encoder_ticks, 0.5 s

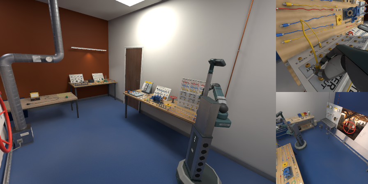R joints -80 50 67 32 -78, 217 703 1062, 63 20 -75, -69 58 -43, 3, tips 20 34 124, 19 59 126, 7 45 63. Torso joints 728. Base. Camera -861 -1255 1711, -3 96 -28, 100 5 5
1140,2616,2808,2416,1155,3,20,34,124,19,59,126,7,45,63,728,0,0,2048

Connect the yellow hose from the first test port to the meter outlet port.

1148,2639,2764,2438,1148,0,22,54,117,19,40,118,7,45,63,728,0,0,2048
